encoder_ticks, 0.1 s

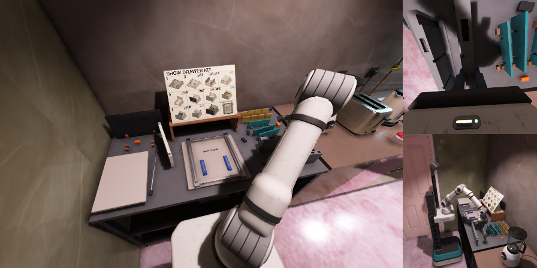R joints 49 41 88 -1 51 -132, 458 -456 126, -1 -2 -100, 100 -10 -1, 22. Torso joints 565. Base. Camera 3 131 739, 68 -15 -71, -21 -98 0
2600,2515,3048,2035,2624,545,22,565,0,0,2048

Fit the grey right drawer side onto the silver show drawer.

2553,2437,3099,2005,2647,733,0,566,0,0,2048
